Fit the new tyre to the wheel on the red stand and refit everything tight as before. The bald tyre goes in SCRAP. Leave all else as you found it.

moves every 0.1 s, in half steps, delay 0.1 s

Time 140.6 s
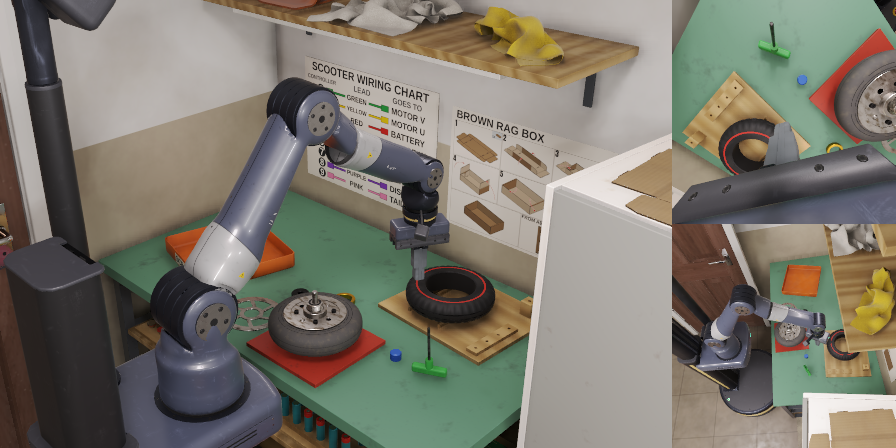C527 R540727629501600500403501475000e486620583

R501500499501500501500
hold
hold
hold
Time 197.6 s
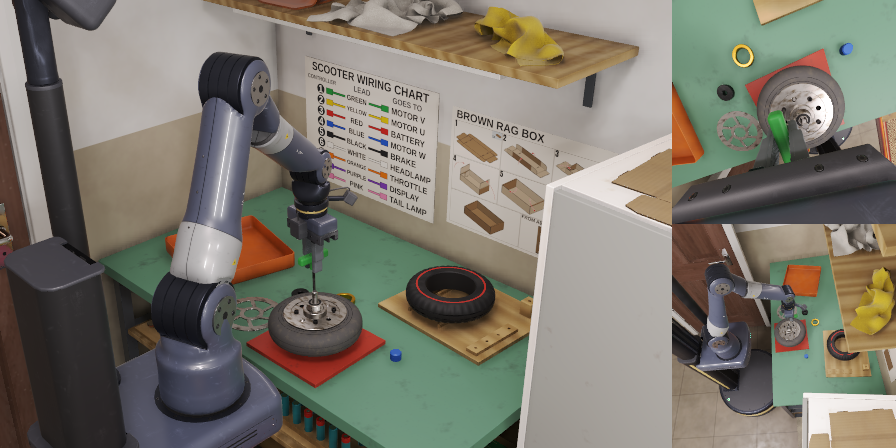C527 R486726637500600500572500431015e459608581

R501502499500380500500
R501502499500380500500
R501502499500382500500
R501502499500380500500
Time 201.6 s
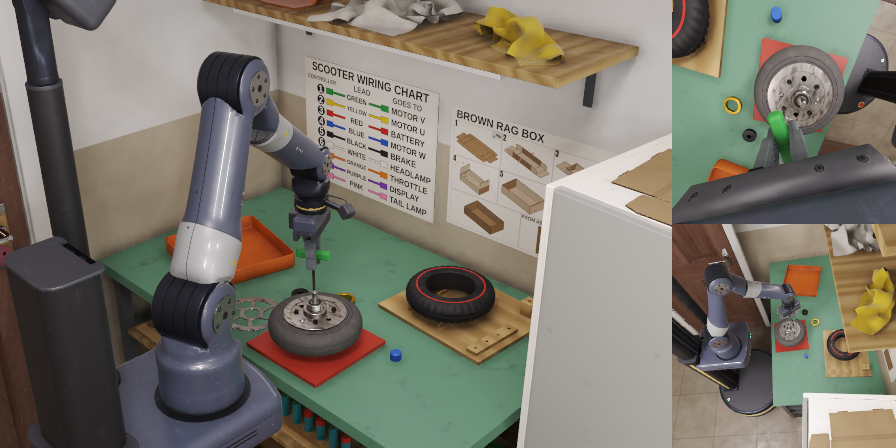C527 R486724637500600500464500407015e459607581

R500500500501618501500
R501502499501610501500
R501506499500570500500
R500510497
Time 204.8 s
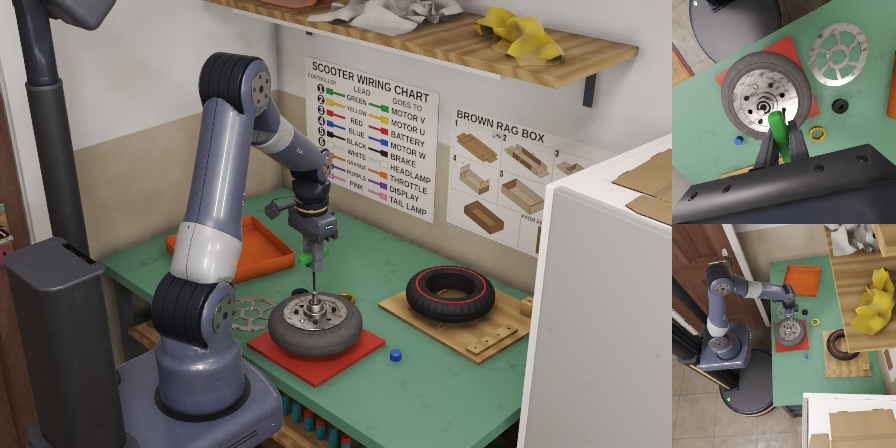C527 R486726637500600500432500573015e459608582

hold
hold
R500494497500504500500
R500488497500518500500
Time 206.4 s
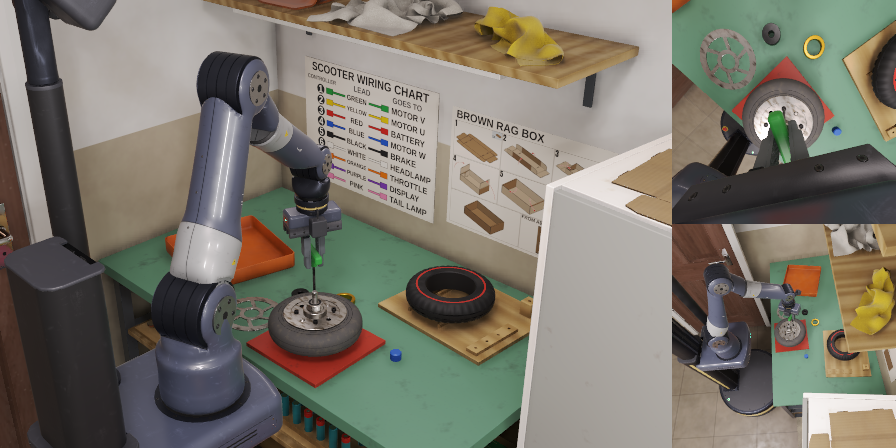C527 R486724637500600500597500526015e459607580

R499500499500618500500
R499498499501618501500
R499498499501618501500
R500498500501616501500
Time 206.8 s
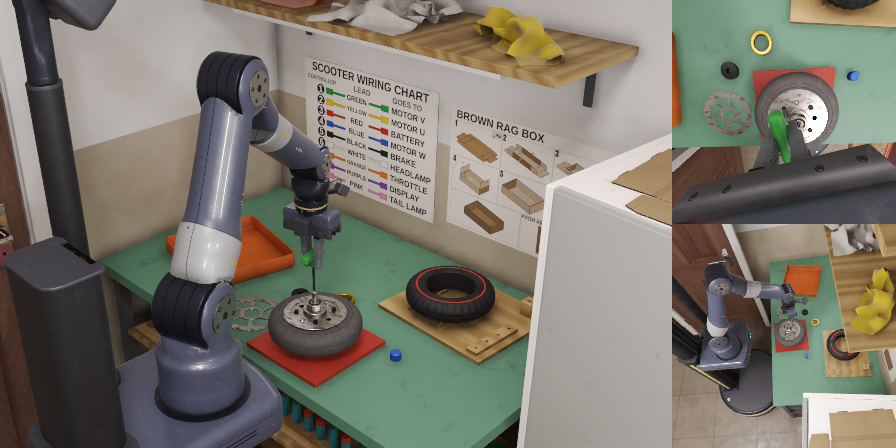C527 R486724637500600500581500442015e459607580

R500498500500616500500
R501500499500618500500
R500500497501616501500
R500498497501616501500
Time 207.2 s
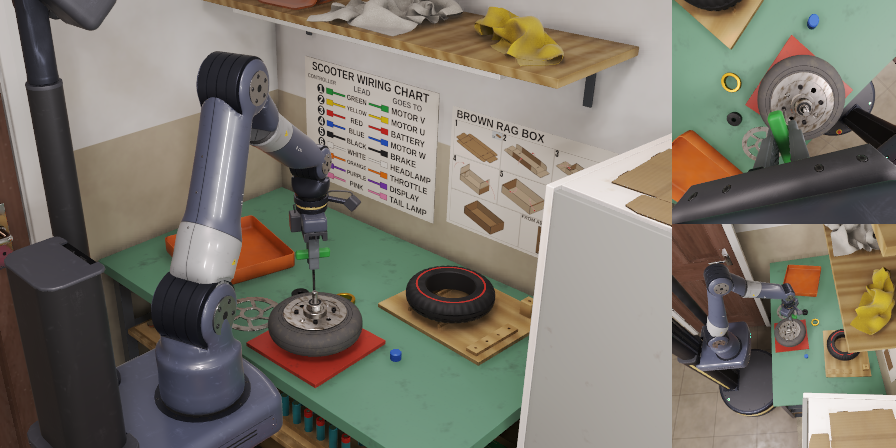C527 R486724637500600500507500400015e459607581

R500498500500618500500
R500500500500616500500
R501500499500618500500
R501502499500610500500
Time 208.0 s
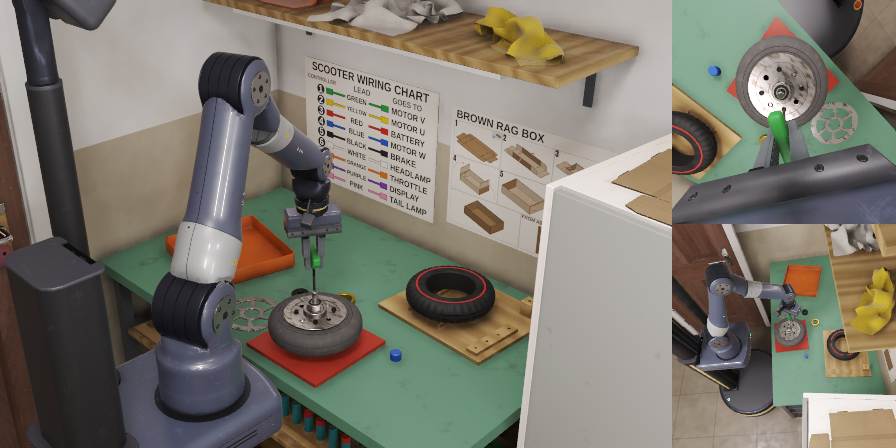C527 R486725637500600500403500477015e459608582

R500502497501440501500
R500502497500404500500
R499502499500386500500
R499502499500382500500
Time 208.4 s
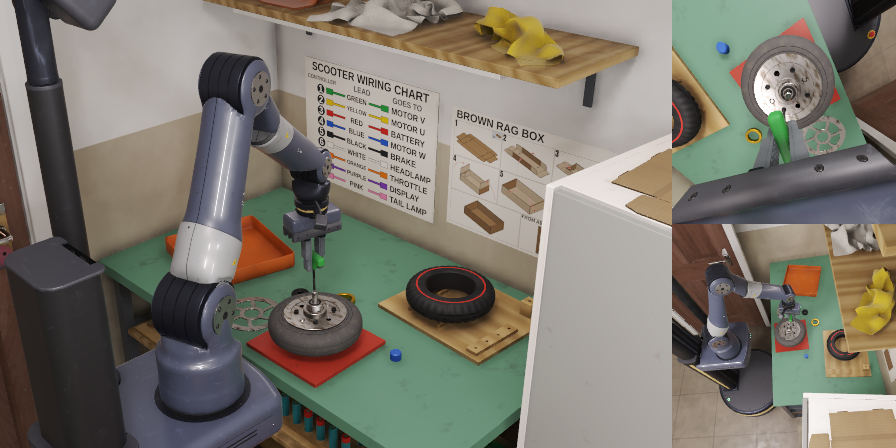C527 R486726637500600500421500439015e459608581

R500502497500380500500
R500502497500380500500
R500502497500380500500
R500502497500382500500
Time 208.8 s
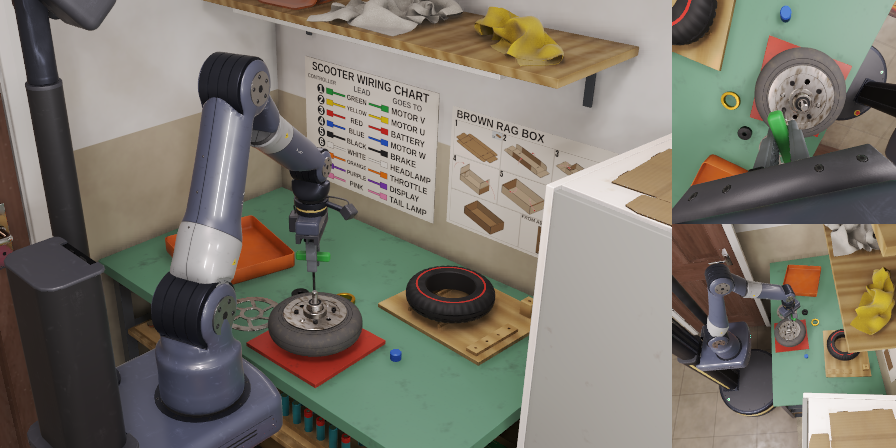C527 R486726637500600500496500400015e459608581

R500502497500382500500
R500502497499382499500
R500502497499382499500
R501502499500380500500
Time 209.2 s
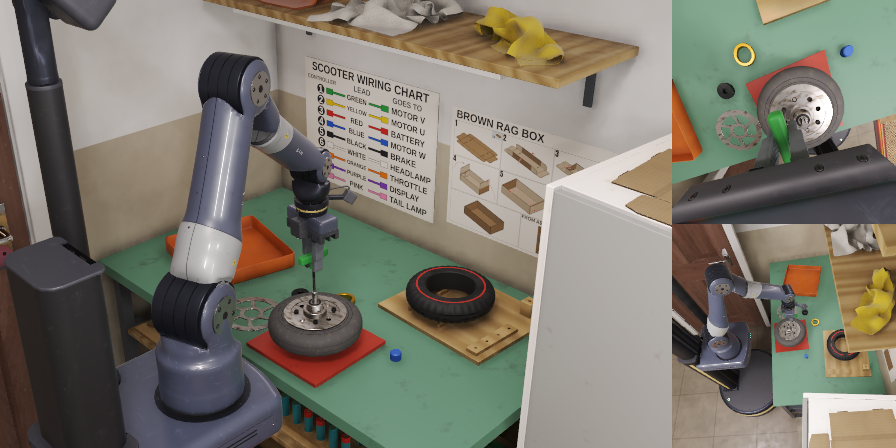C527 R486725637500600500574500433015e459608581

R501502499500380500500
R501502499499380499500
R501502499499380499500
R501502499500380500500
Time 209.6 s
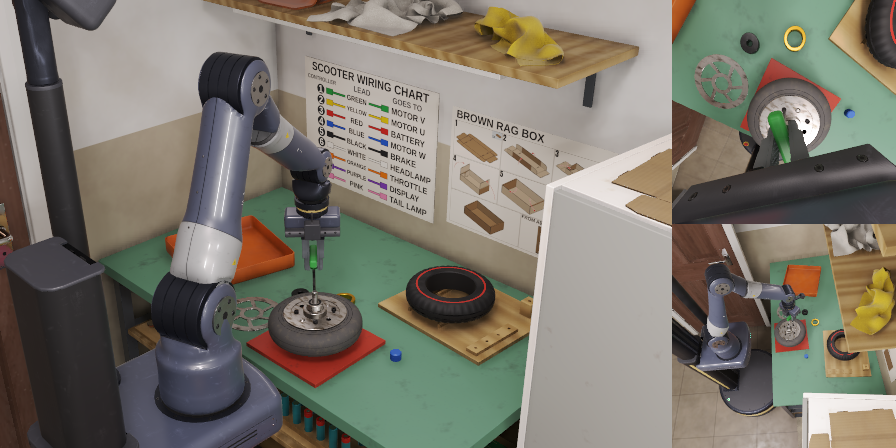C527 R486725637500600500599500514015e459608581

R501502499500382500500
R500502497501380499500
R500502497501378499500
R500502500500382500500
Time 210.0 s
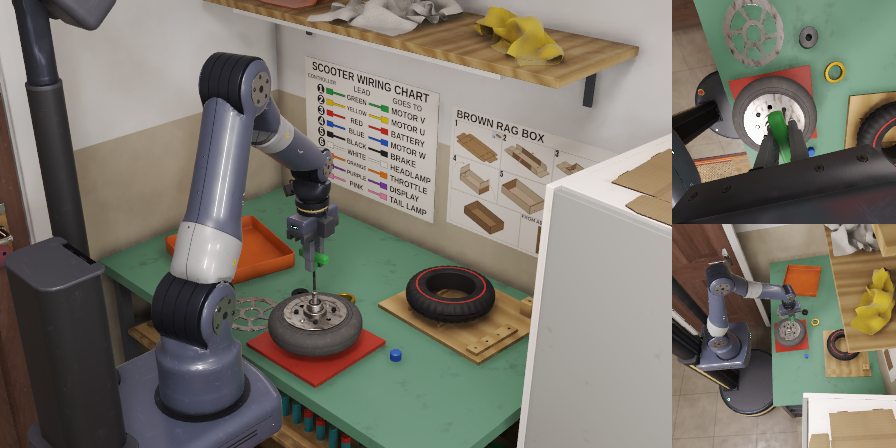C527 R487725637500600500551500586015e459608581

R500502500499382499500
R500502500500380500500
R500502497500382500500
R499502499500388500500
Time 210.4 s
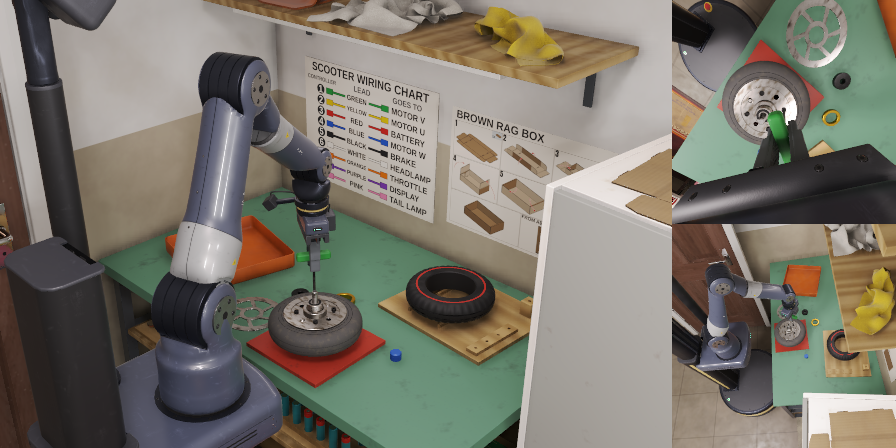C527 R487725637500600500467500594015e459608582

R499502499500428500500
R500502497500474500500
hold
hold
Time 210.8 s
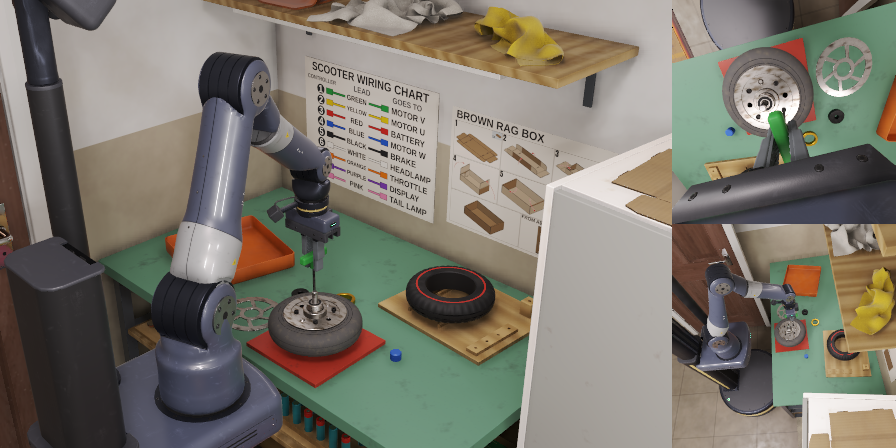C527 R486725637500600500424500565015e459608582

R501494499500504500500
R500488497500518500500
R500490497501556501500
R500496497501596501500
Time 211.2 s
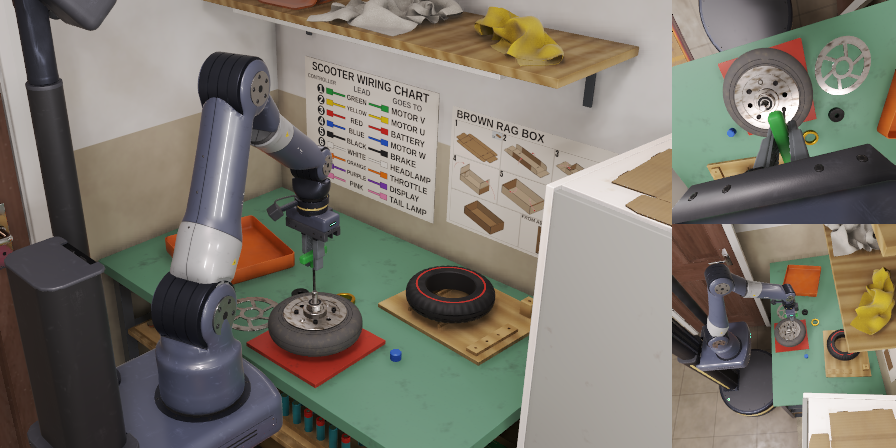C527 R486724637500600500428500569015e459608581

R501498499500614500500
R501498499500618500500
R500498497500616500500
R500500497500616500500
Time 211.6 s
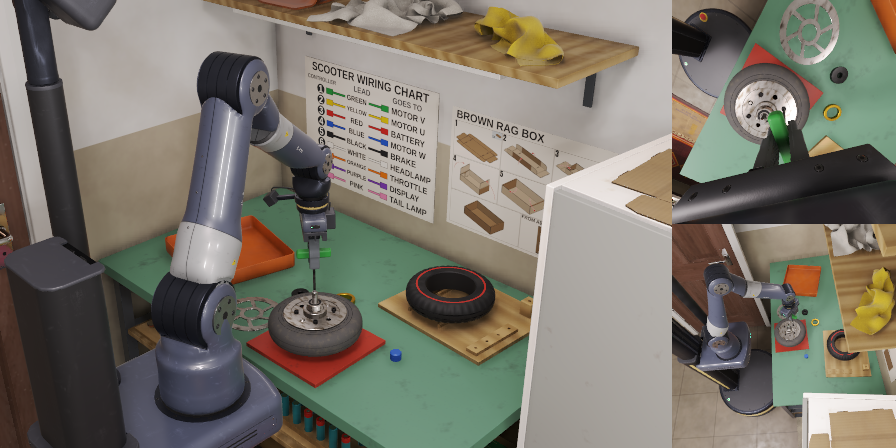C527 R487724637500600500498500600015e459607580

R500500497500618500500
R500500497501618501500
R499498499501616501500
R499498499500618500500
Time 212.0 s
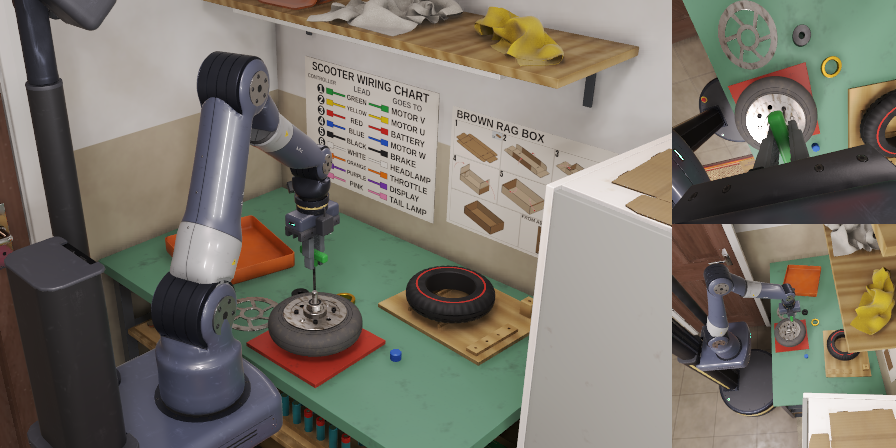C527 R487724637500600500576500565015e459607580

R499498499500618500500
R500500497501618501500
R500500497501616501500
R500498497501618501500
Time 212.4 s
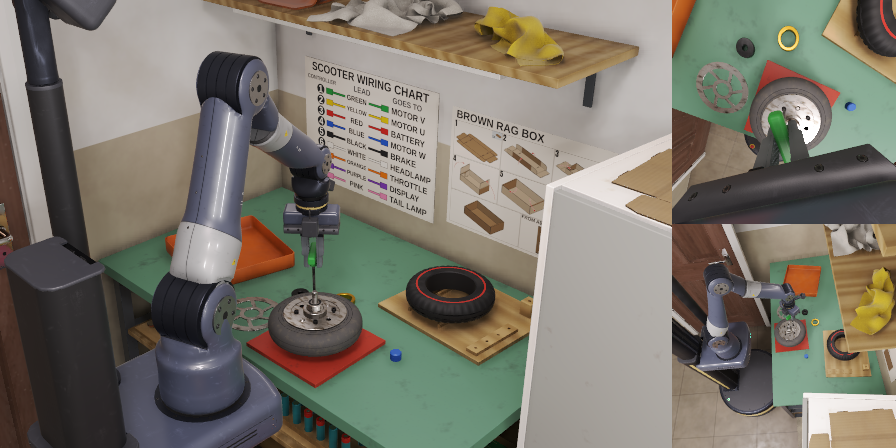C527 R486724637500600500598500483015e459607580

R499498499500616500500
R499498499500618500500
R500500500501616501500
R500498500501616501500
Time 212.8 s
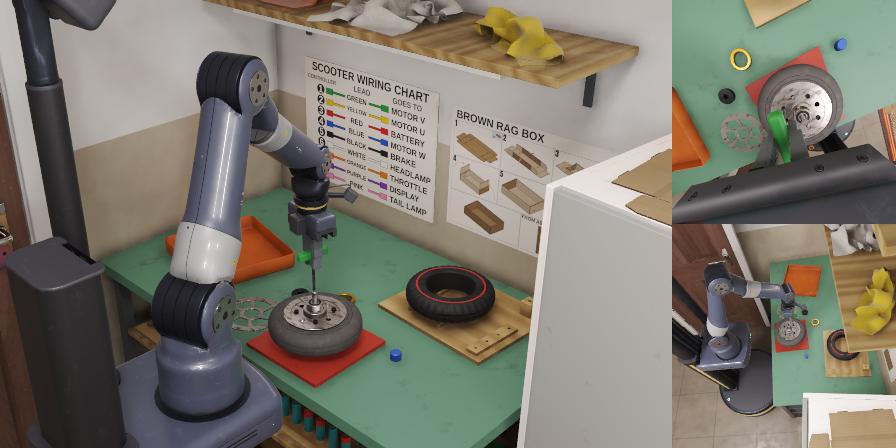C527 R486724637500600500549500413015e459607580

R501498499501618501500
R500498497500620500500
R500500497500618500500
R500500500500618500500
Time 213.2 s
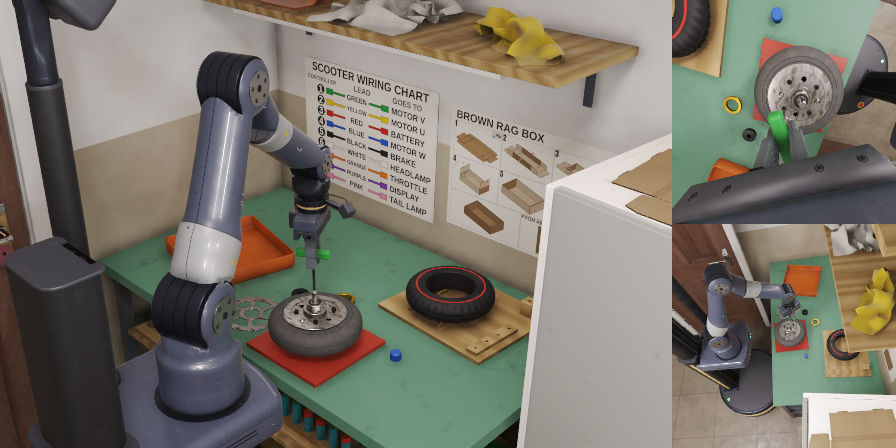C527 R486724637500600500464500407015e459607580

R500500500501620501500
R501502499501610501500
R501506499500568500500
R500510497
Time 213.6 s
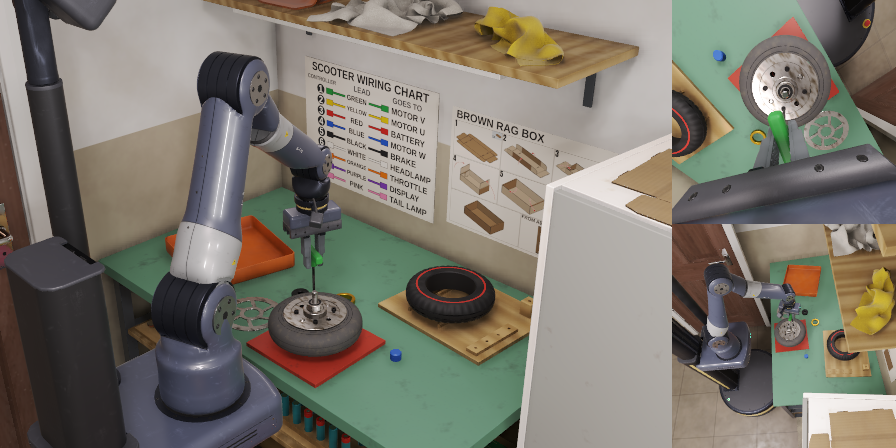C527 R486724637500600500406500466015e459607581

R499506499500496500500
R500506497500478500500
R499502499500440500500
R499502499500404500500
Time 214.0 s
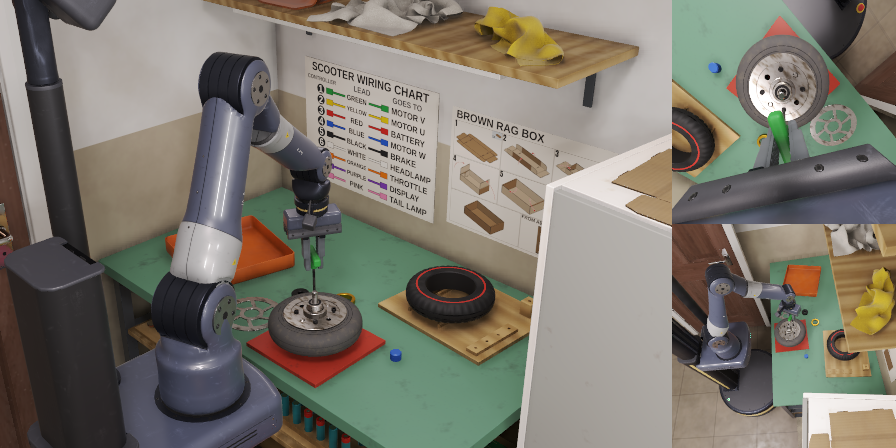C527 R486725637500600500405500470015e459608581

R499502499500386500500
R500502497500380500500
R500502497500382500500
R500502497500382500500
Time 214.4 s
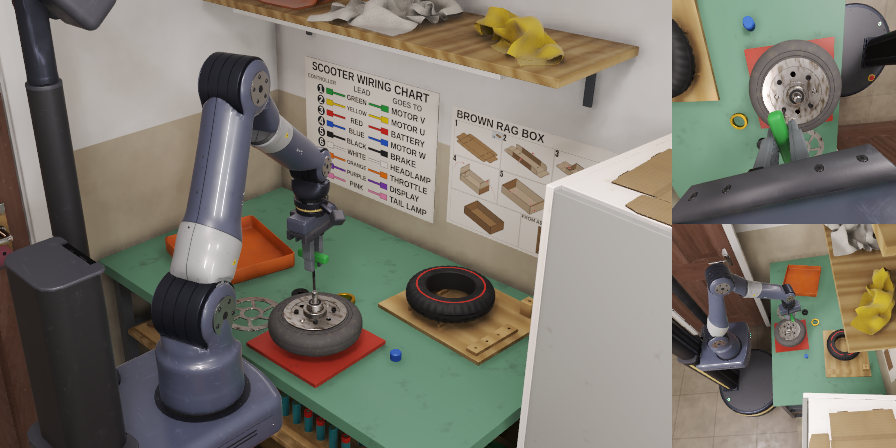C527 R486725637500600500454500411015e459608581

R500502497500382500500
R500502497500382500500
R500502497500382500500
R500502497500382500500
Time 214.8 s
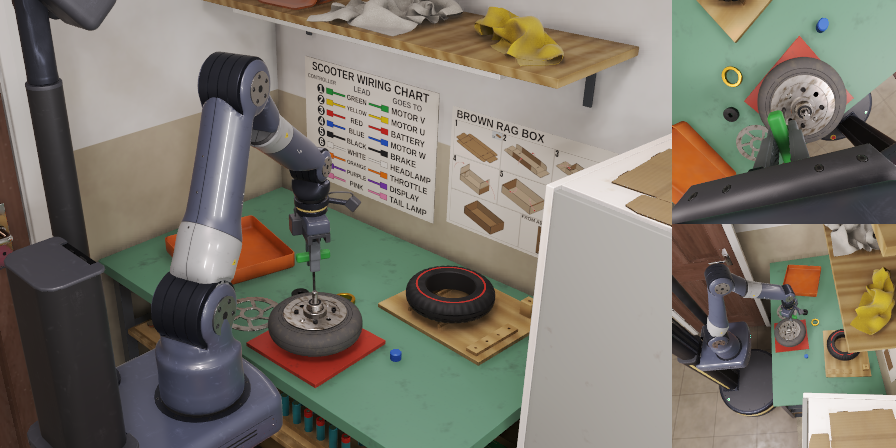C527 R486725637500600500539500408015e459608581

R500502497500382500500
R500502497499380499500
R501502499499380499500
R501502499500382500500
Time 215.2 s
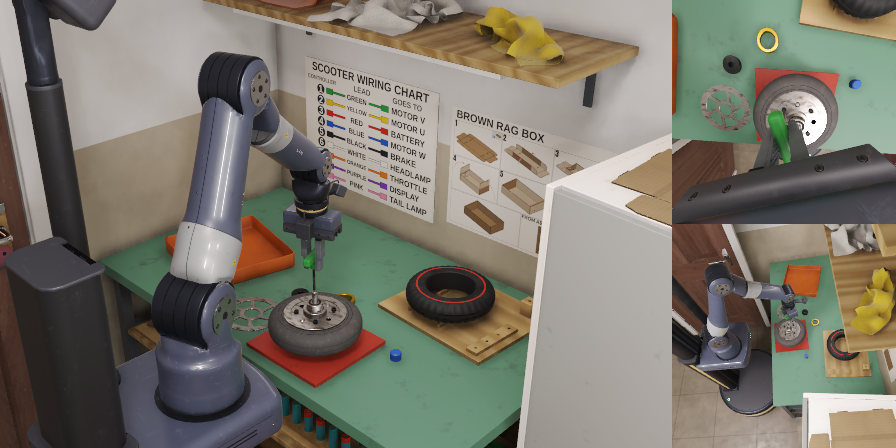C527 R486725637500600500596500471015e459608581

R501502499500380500500
R501502499499382499500
R500502500499382499500
R500502497500380500500
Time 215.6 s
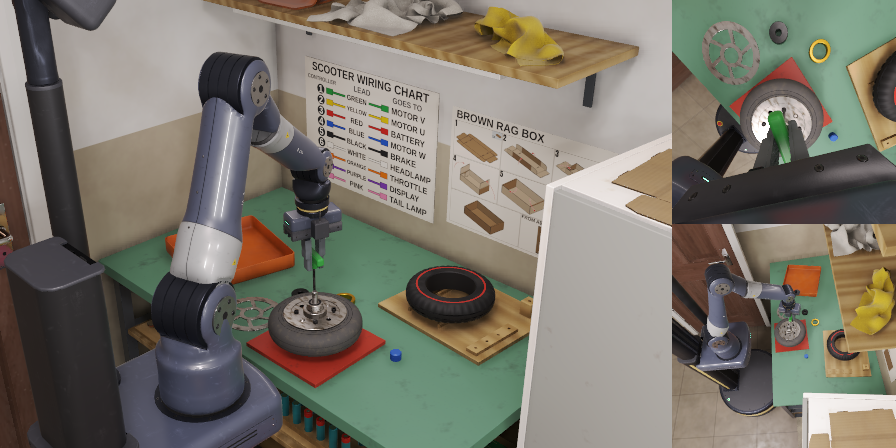C527 R487725637500600500583500555015e459608581

R500502497500380500500
R501502499500382500500
R500502500500382500500
R499502499501382499500
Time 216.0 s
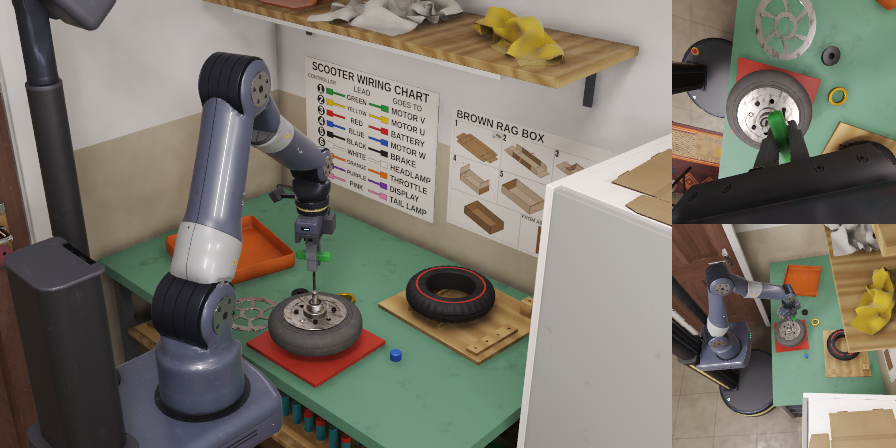C527 R487725637500600500510500599015e459608581

R499502499501380499500
R500502500500388500500
R500502500500428500500
R500502497500474500500
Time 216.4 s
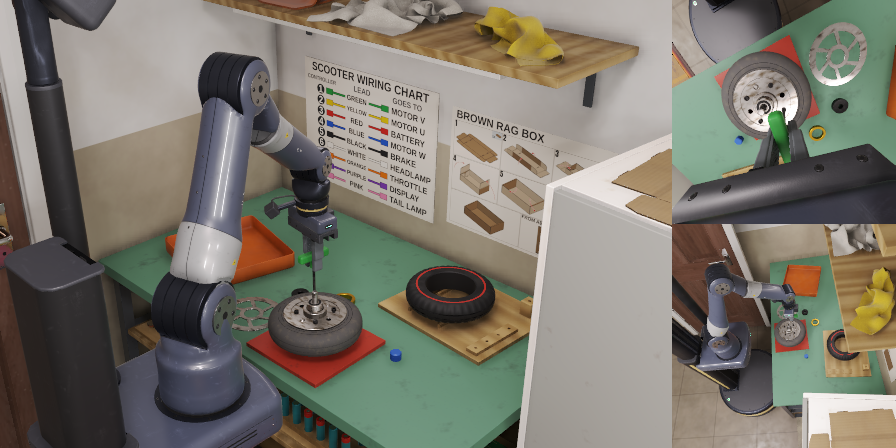C527 R486725637500600500432500573015e459608581

hold
hold
R500494497500504500500
R500488497500516500500
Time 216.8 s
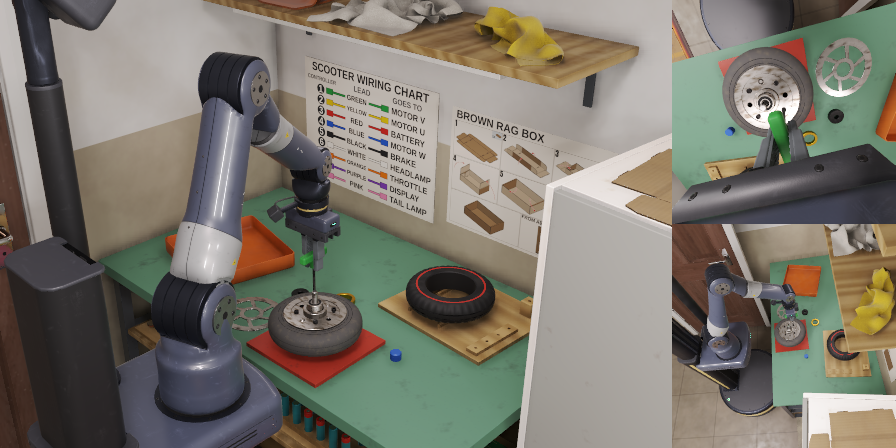C527 R486725637500600500424500565015e459608581

R501490499500554500500
R501496499501592501500
R501498499501610501500
R500498497500614500500
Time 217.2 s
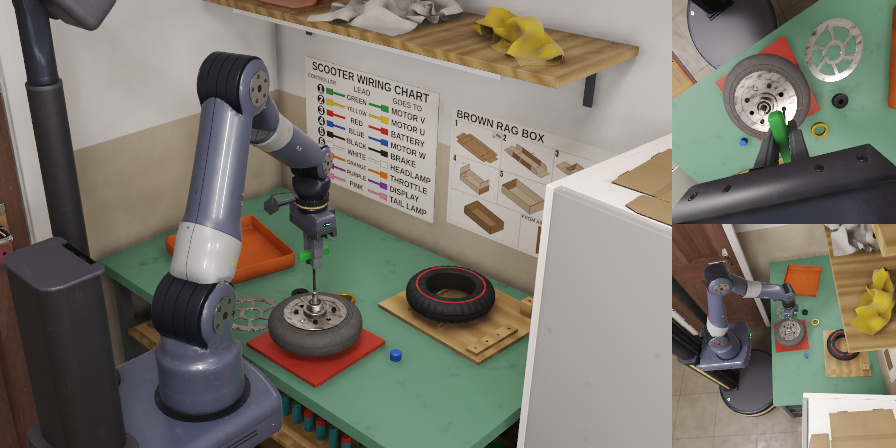C527 R487724637500600500454500589015e459607580

R500498497500612500500
R500500497500612500500
R500500497500612500500
R499498499500612500500
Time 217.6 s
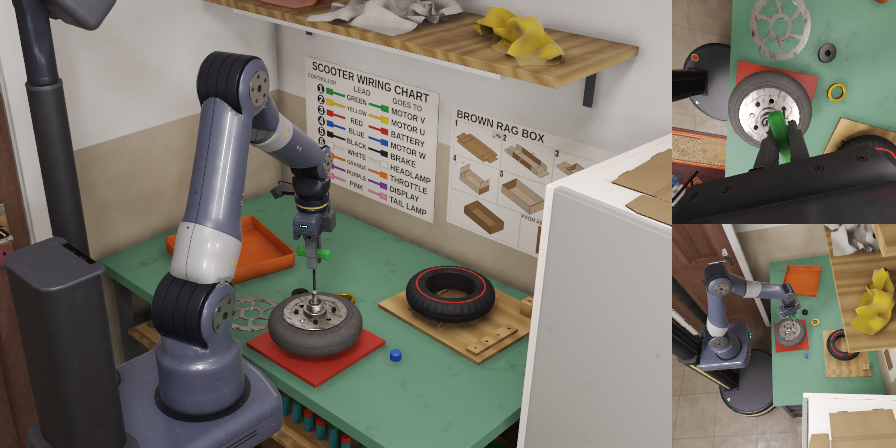C527 R487724637500600500537500593015e459607580

R499498499501614501500
R500498497501614501500
R500500497501614501500
R500500497500612500500
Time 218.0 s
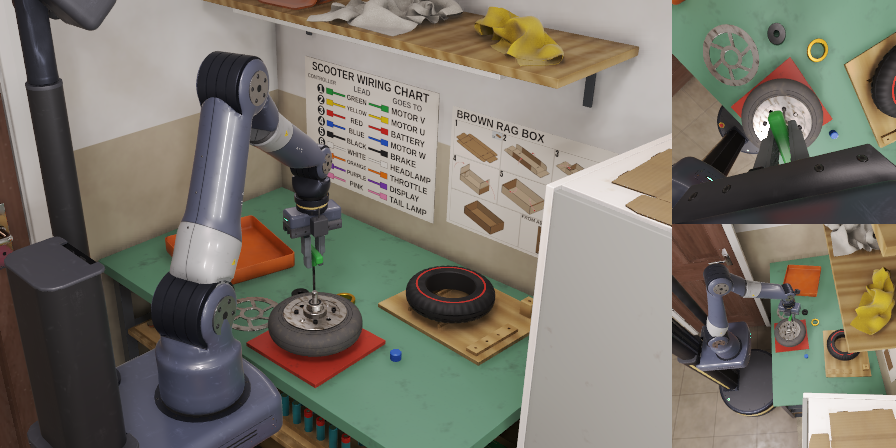C527 R486724637500600500594500533015e459607580

R499498499500612500500
R499498499500612500500
R499498499501612501500
R500500500501612501500
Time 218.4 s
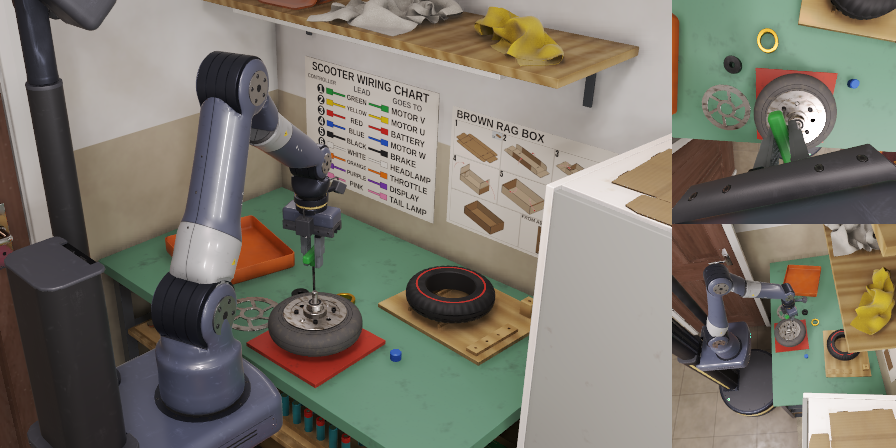C527 R486724637500600500587500451015e459607580

R501500499501614501500
R500500497500614500500
R500500497500614500500
R500502500500606500500
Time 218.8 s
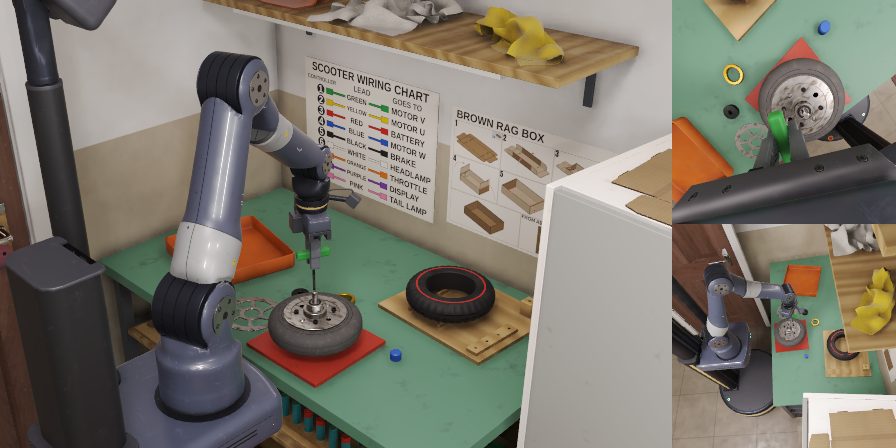C527 R486724637500600500522500402015e459607580

R500506500501566501500
R499508499
R500506497500496500500
R500506497500478500500
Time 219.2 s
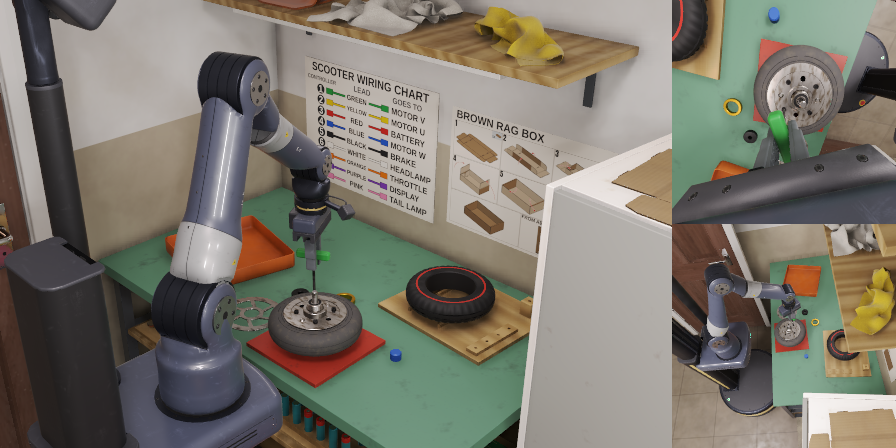C527 R486725637500600500472500404015e459608581

R500506497500442500500
R500502497500408500500
R500502497500390500500
R500502497500386500500
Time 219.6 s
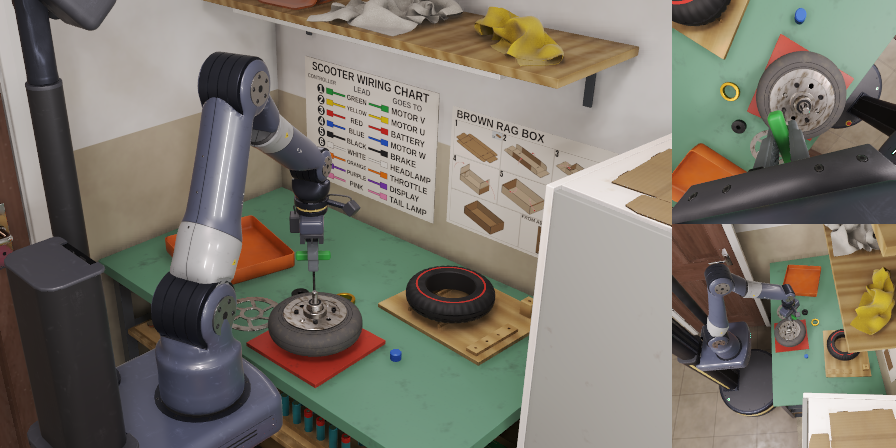C527 R486725637500600500512500401015e459608581

R500502497500384500500
R500502497500386500500
R500502497500386500500
R500502497500384500500
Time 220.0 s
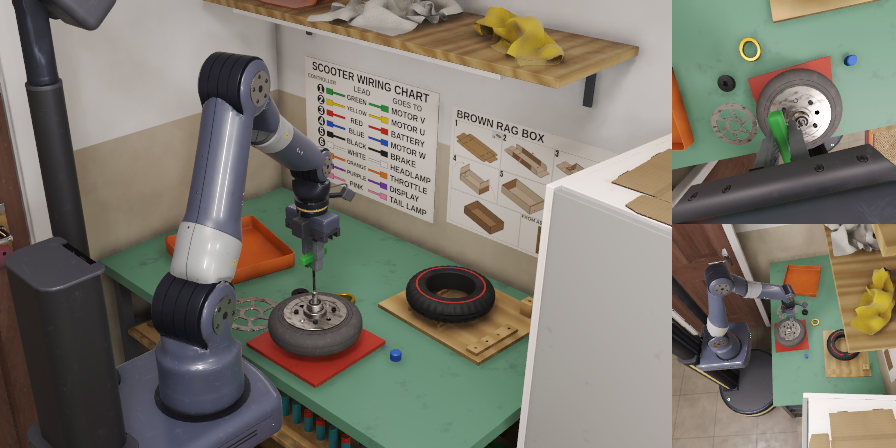C527 R486725637500600500582500442015e459608581

R500502497499384499500
R501502499499386499500
R501502499500384500500
R501502499500386500500
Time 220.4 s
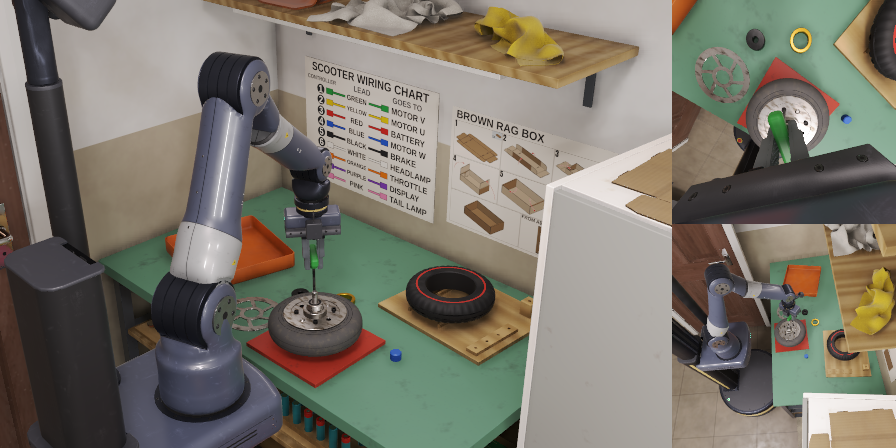C527 R486725637500600500597500523015e459608581

R500502497501386499500
R500502497501384499500
R500502500500386500500
R500502500499384499500
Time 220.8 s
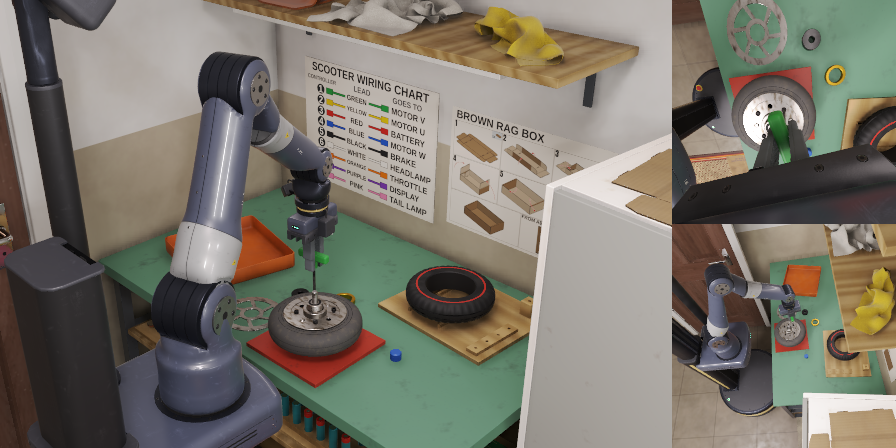C527 R487725637500600500547500588015e459608581

R500502500500384500500
R500502497500386500500
R499502499500386500500
R499502499501392499500
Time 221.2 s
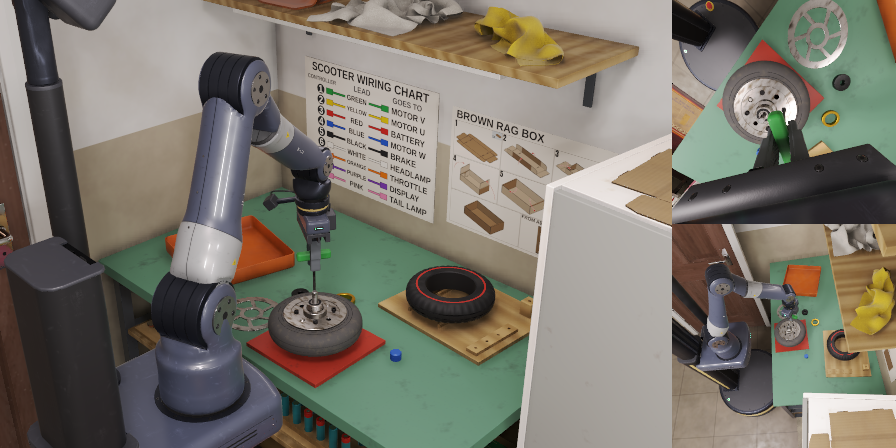C527 R487725637500600500466500594015e459608581

R500502500500432500500
R500502497500474500500
hold
R500502497
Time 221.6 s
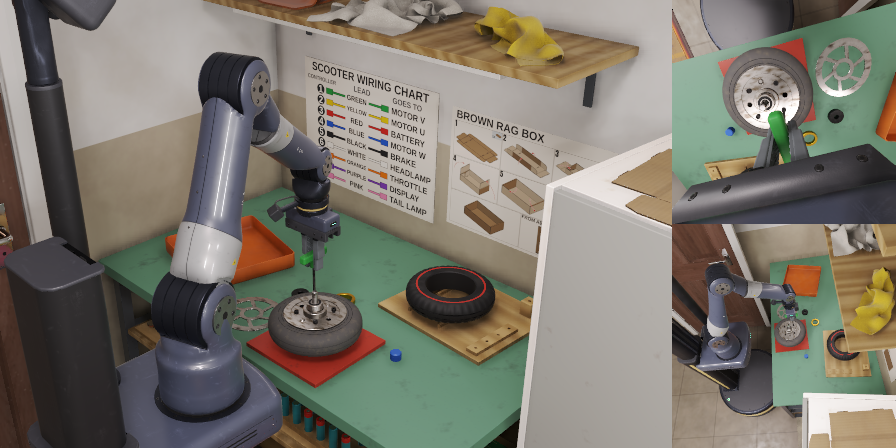C527 R486725637500600500424500565015e459608581

R501500499
R500490497
R500478497500504500500
R500476497500530500500
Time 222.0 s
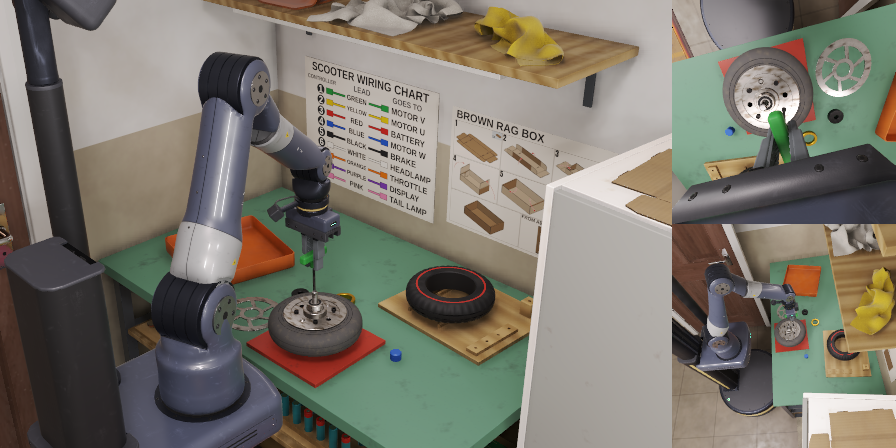C527 R486724637500600500424500565015e459608581

R500482497500560500500
R497488494501586501500
R494492494501604501500
R494496491500612500500
